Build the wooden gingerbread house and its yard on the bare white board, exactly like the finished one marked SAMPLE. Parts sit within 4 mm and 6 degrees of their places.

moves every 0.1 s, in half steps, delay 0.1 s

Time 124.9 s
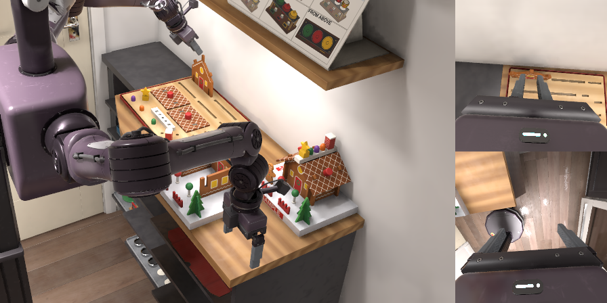C537 R521749493499600500547500412110e472653442 L488751734549582530552500415024e394680669

hold
hold
L506512503
L514526509
L518532510
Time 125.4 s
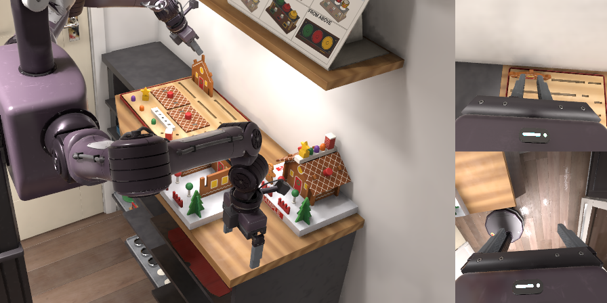C537 R521749493499600500547500412110e472653442 L489753735549582530552500415024e397681669

L518530510
L516526507
L511518503
L504508501
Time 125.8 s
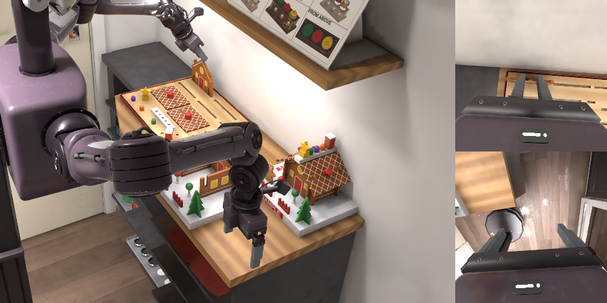C537 R521749493499600500547500412110e472653442 L494760737549582530552500415024e404685667

hold
hold
L497496497500500500476
hold
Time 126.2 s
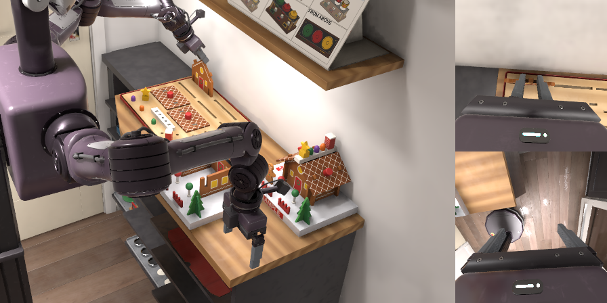C537 R521749493499600500547500412110e472653442 L494761737549582530552500415024e404685667

hold
hold
hold
hold
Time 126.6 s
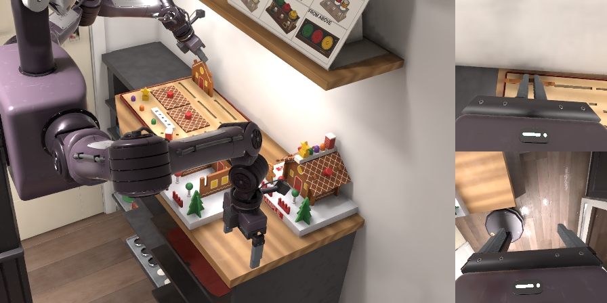C537 R521749493499600500547500412110e472653442 L494761737549582530552500415009e404685667

L497496497
L496486499
L496474496
L494472477
L493472453
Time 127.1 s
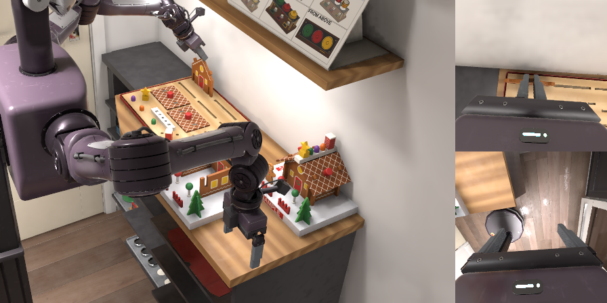C537 R521749493499600500547500412110e472653442 L494757736549582530552500415009e402683668

L490472428e453474507
L489474409e449474505
L488476400
L489476395
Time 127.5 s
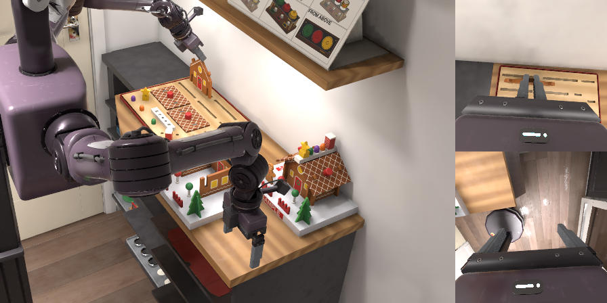C537 R521749493499600500547500412110e472653442 L492752720549582530552500415009e389678669

L489478395
L489478395
L489476395
L489478395
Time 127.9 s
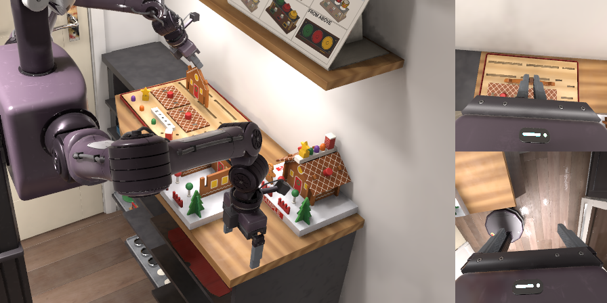C537 R521749493499600500547500412110e472653442 L490747697549582530552500415009e382677669

L489478395500498500500e504482496
L489478395
L491476394
L492478395
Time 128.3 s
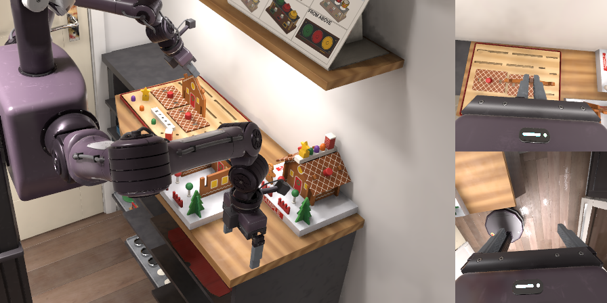C537 R521749493499600500547500412110e472653442 L488742674549582531553500415009e383674669

L493478397
L493478394e550466488
L493476394e557458481
L495476395e562456475
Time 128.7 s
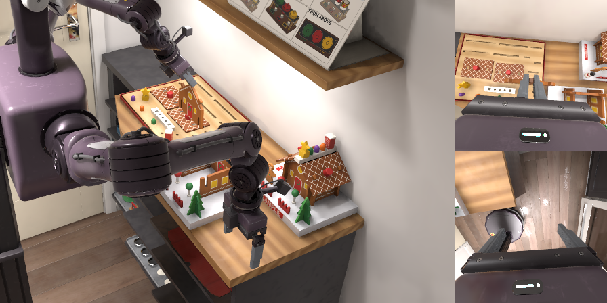C537 R521749493499600500547500412110e472653442 L487737651549582531553500415009e392666666

L496480397e567442462
L498482395e571428447
L499490394e574428433
L501496393499498501500e575430420
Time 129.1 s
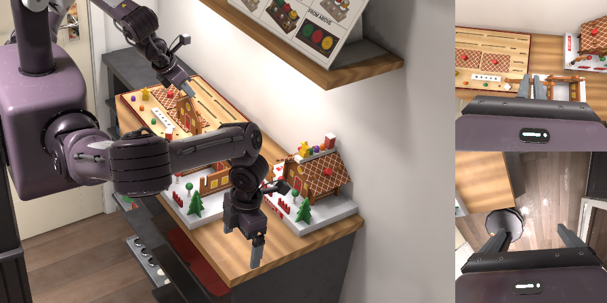C537 R521749493499600500547500412110e472653442 L487733628549582531553500415009e407652655

L505498394e575442414
L510498397e568450407
L517502410e560468413
L523504427e553490431
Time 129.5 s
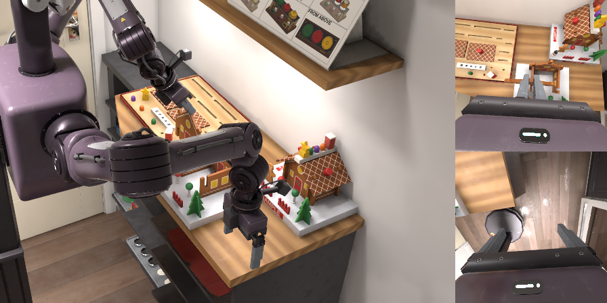C537 R521749492499600500547500412110e472653442 L489733604548582531554500416009e422641635

L521504448
L516502468
L506502486
hold
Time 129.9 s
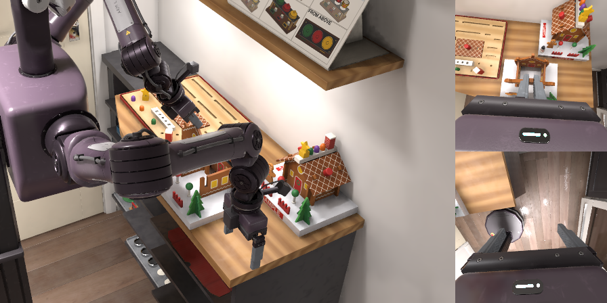C537 R521749492499600500547500412110e472653443 L494735594548582531554500416009e428641628

hold
hold
R497498500
L499498501
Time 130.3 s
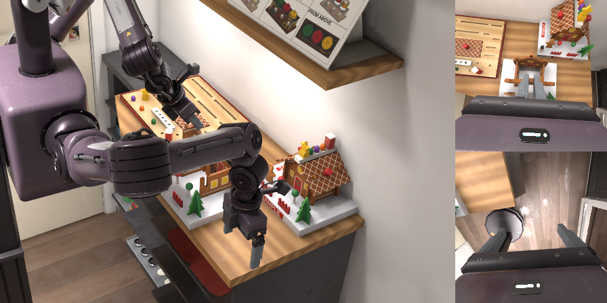C537 R521749492499600500547500412110e472653442 L494735594548582531554500416009e428641628

L499504501
L499514504
L497518506500500497500
L497516503
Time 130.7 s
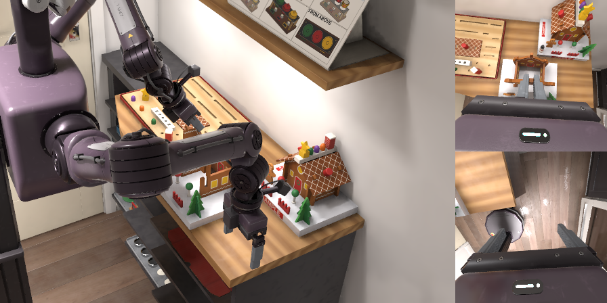C537 R521749492499600500547500412110e472653442 L494737594548582531554500416009e430642628

L497520500500500500500
L497528500
L497534500
L497532500
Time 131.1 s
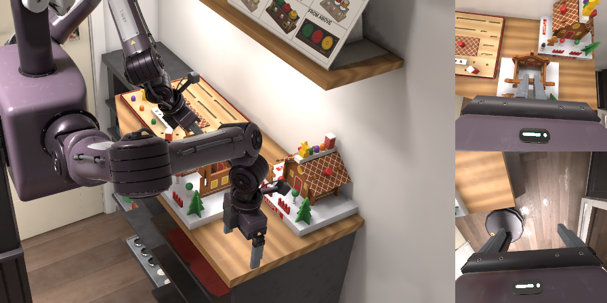C537 R521749492499600500547500412110e472653442 L494744594548582531554500416009e433645627

L496528501
L496524501
L496526501e514510492
L499534501
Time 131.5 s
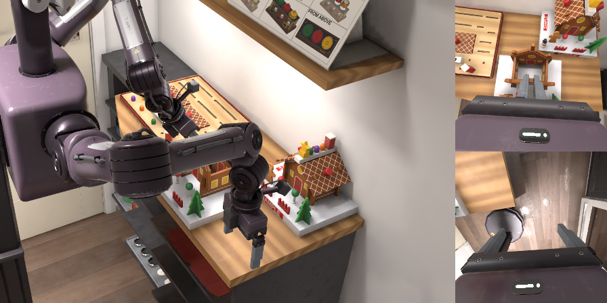C537 R521749493499600500547500412110e472653442 L494750594548582531554500416009e436648626

L499534501
L497526500
L496514501
L497504500
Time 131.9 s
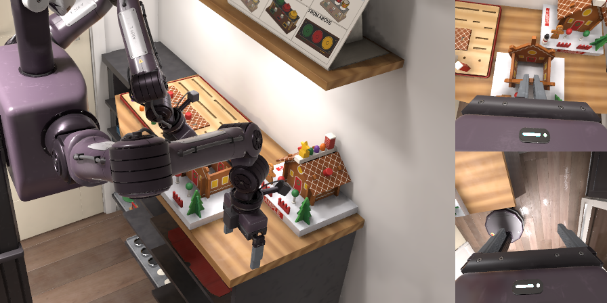C537 R521749492499600500547500412110e472653442 L494756594548582531554500416009e439651625

hold
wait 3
L497500500500500500511
hold
hold
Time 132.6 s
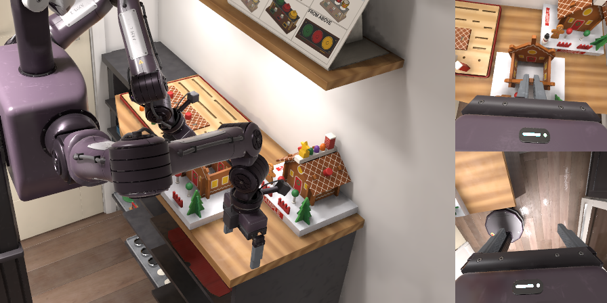C537 R521749492499600500547500412110e472653442 L494756594548582531554500416009e439651625

hold
hold
L497498503
L497494503
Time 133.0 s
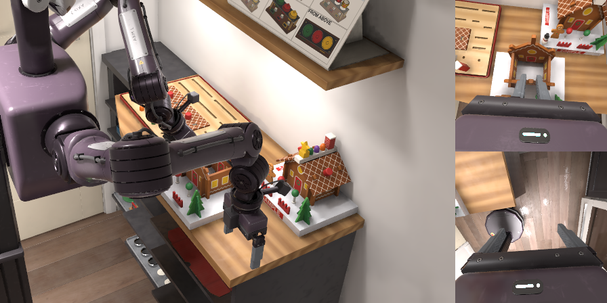C537 R521749492499600500547500412110e472653442 L494756594548582531554500416020e439652625

L497474503
L494454506
L489450523497494500500
L483458542493488501518
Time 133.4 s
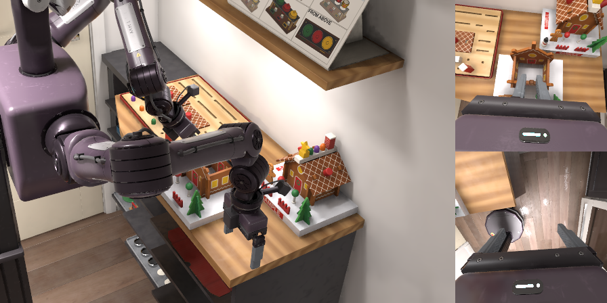C537 R521749492499600500547500412110e472653442 L493748596548582531555499417020e434648628

L480478551486480503500
L480498551482474504500e466504545
L479516549482472504500
L479522549482470504500
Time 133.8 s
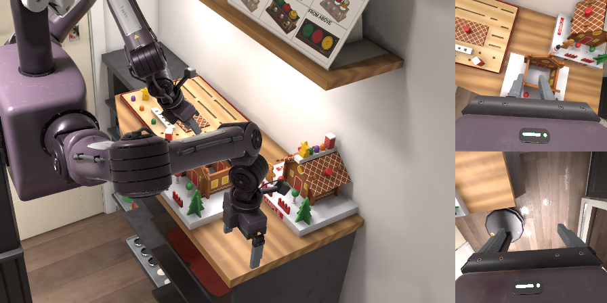C537 R521749493499600500547500412110e472653442 L489747607540587528569491428038e426648639

L479524549480470506500
L479524549480470506500
L479524549482470504500
L477524548482470504500
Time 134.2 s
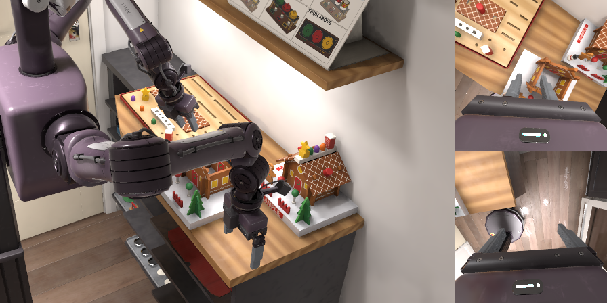C537 R521749493499600500547500412110e472653442 L485753618531592523584485448038e419654649

L477524548482470504500
L480524548482472504500e467524532
L480524548482472504500e464522530
L479524547482470504500e464526530
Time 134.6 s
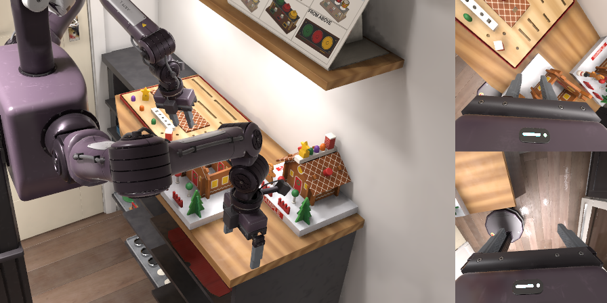C537 R521749493499600500547500412110e472653442 L481759629523596516594482471038e411659657

L479522547482470504500e466528528
L480522548482470504500
L480524548480472503500e463540528
L480524548480472506500e463544528
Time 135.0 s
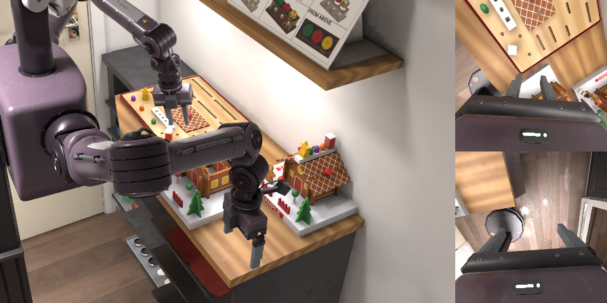C537 R521749492499600500547500412110e472653442 L477764639518598506598483496038e403667664

L480522548480470506500
L481522547482470504500
L481522544482470504500
L481522544482470504500
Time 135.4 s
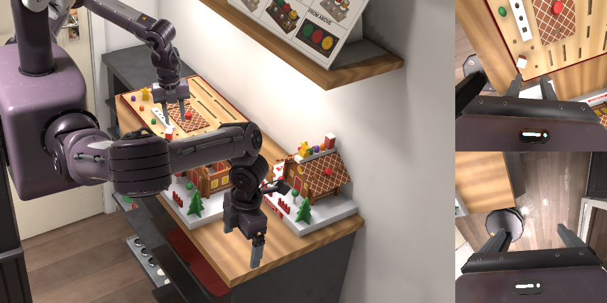C537 R521749493499600500547500412110e472653442 L473769650514599494597488521038e396674667

L481522547482472504500e477536511
L481522547482472504500
L481524547482470504500
L484524547483472503500
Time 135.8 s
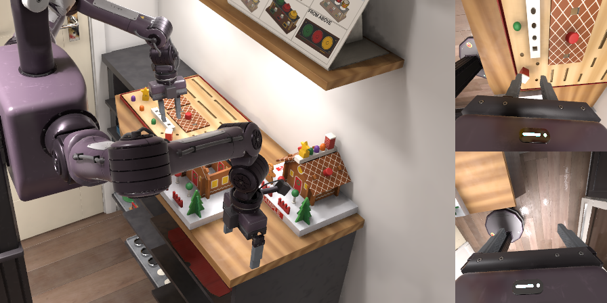C537 R521749493499600500547500412110e472653442 L470775660513598483590496543038e391680669

L481528549489482503500
L480530554493490501500
L484526544
L490516530500498500500
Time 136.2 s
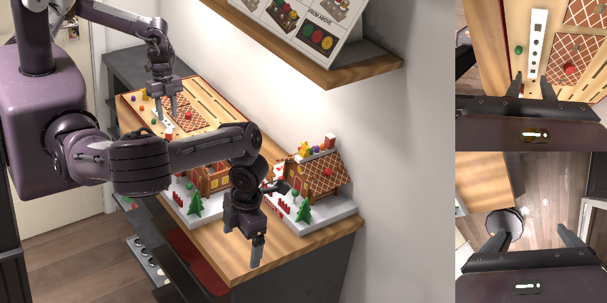C537 R521749493499600500547500412110e472653442 L466781671513597477586500552038e390684670

L494506514
hold
hold
L499510496
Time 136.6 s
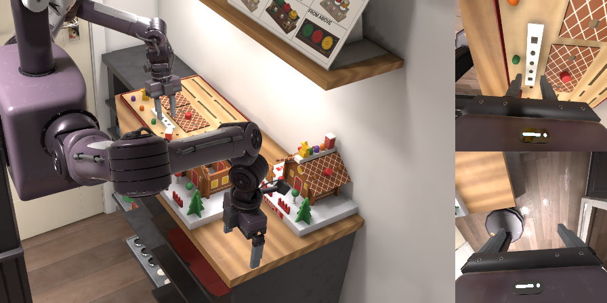C537 R521749493499600500547500412110e472653442 L466782673513597478585500552038e390684670

L499520493
L499520493
L500518494
L501516496
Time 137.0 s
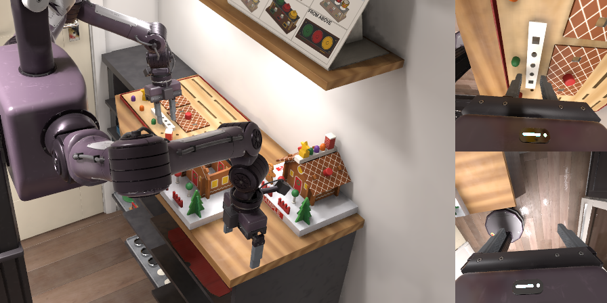C537 R521749493499600500547500412110e472653442 L466787672513597478585500552038e391686670

L501514496
hold
L499502499
hold
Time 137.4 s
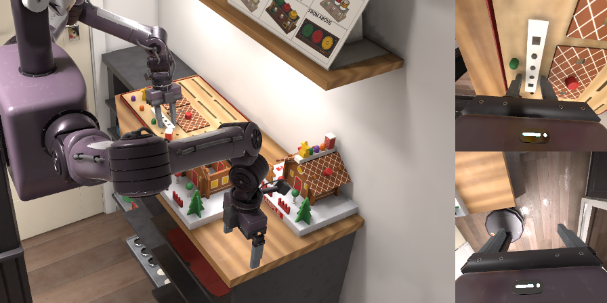C537 R521749493499600500547500412110e472653442 L467789671513597478585500552038e392687670

L499498499500500500462
hold
hold
hold
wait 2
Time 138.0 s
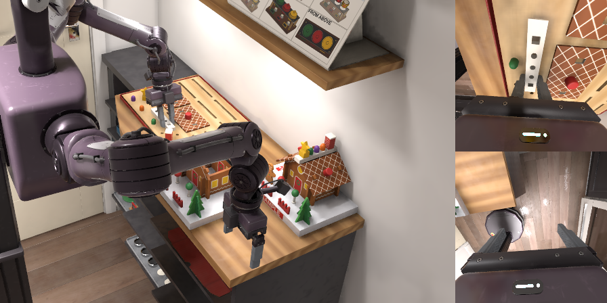C537 R521749493499600500547500412110e472653442 L467789671513597478585500552023e392687670

L497492500
L496482499
L499468493
L501454484e500478497
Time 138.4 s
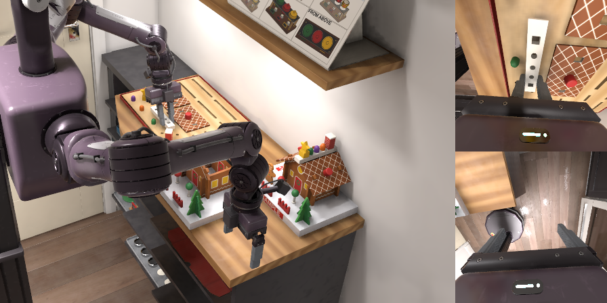C537 R521749493499600500547500412110e472653442 L466785671513597478585500552023e390686670

L503444472500506500500
L504440459500516500500
L506446449500526500500
L507462442500532500500
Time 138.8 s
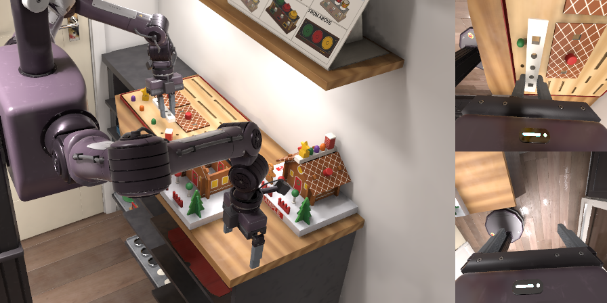C537 R521749493499600500547500412110e472653442 L468773663511597477591499542023e390680669

L510472439500536500500
L510474439500536500500
L509476441500536500500
L509476441500536500500
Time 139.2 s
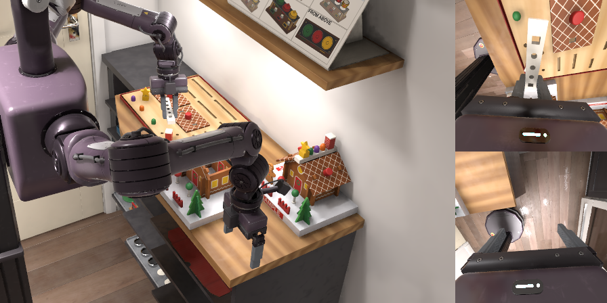C537 R521749493499600500547500412110e472653442 L470767649505597475599499516023e396677668

L509474441500536500500e544476485
L510474442500536500500e547474482
L510474442500536500500
L510476442500536500500
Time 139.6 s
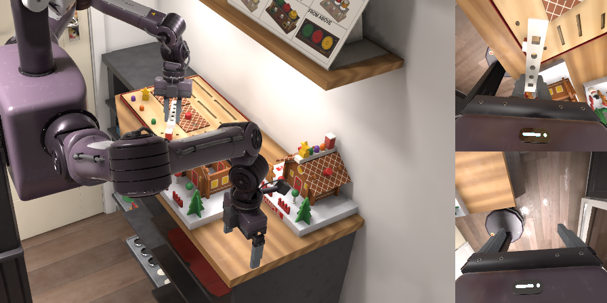C537 R521749493499600500547500412110e472653442 L473762637497597475599500488023e404672665

L512476443499536501500
L512474443500536500500
L513474442499536499500
L513474442500536500500
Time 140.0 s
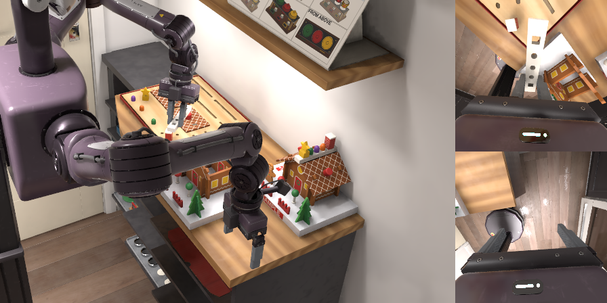C537 R521749493499600500547500412110e472653442 L476757624490597477592500461023e413667660

L514474446500536500500e551474461
L517474446500536500500e548472458
L517476446500536500500e548476455
L519476448499536499500
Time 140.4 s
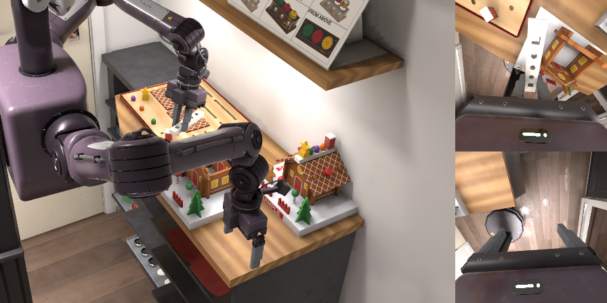C537 R521749492499600500547500412110e472653442 L481751611484597481577500437023e424662651

L521474448499536499500
L524474448500536500500e547468434
L529482452500532500500e546466427
L536492459500522500500e543484435
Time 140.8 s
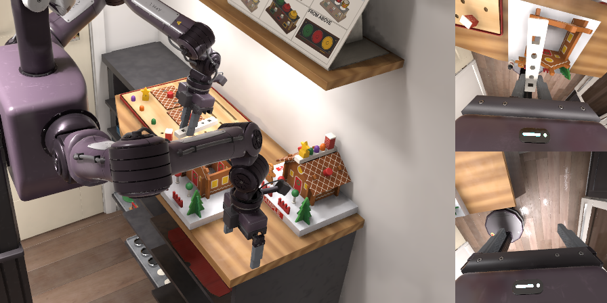C537 R521749492499600500547500412110e472653442 L487746600479597485558500418023e433655638

L538500471499510499500e538502448
L535504482
L523504492
L509502497501500499500
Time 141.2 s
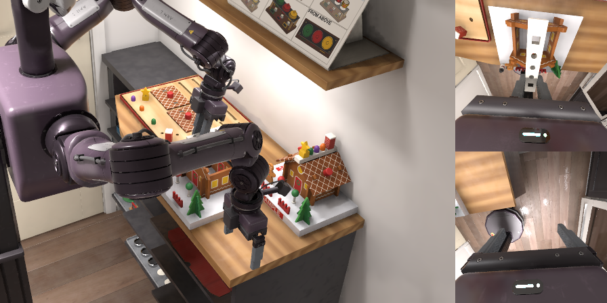C537 R521749492499600500547500412110e472653442 L495747595479597486554500416023e439656629

hold
hold
hold
hold
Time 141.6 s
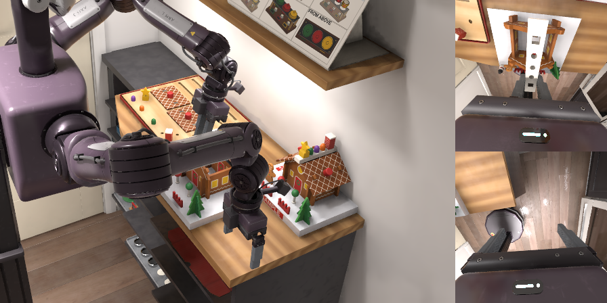C537 R521749492499600500547500412110e472653442 L495747595479597487554500416023e440656629

hold
L496500504
hold
hold
hold
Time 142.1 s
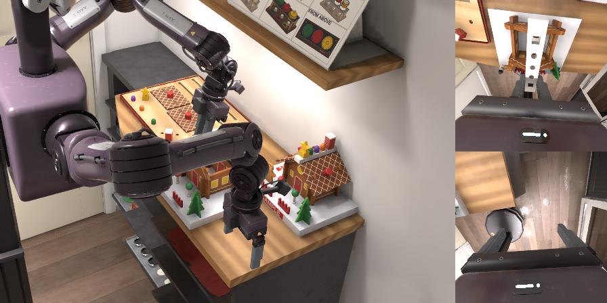C537 R521749493499600500547500412110e472653442 L495747595479597487554500416023e440656629

L496506499
L496516499
L496518499499500501500
L497514500
L497514500
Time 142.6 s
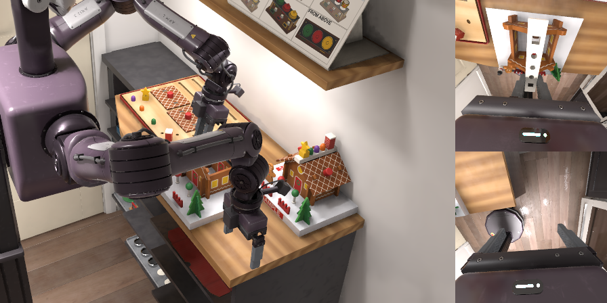C537 R521749492499600500547500412110e472653442 L495751595478597486554500416023e441658629

L496516501
L496510501
hold
hold
